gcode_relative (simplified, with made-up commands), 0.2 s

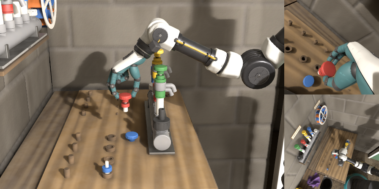R 585 -311 179, 0 -1 -100, 100 3 0, 35, tips 15 21 124, 24 71 125, 6 71 125, -10 42 56, -22 41 51. Base. Camera 562 765 552, -3 -94 -33, -100 3 0

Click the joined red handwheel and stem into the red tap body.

G91 G1 X-22.4 Y-23.4 Z29.2 A-0.1 B-0.3 C0.8 S20.2
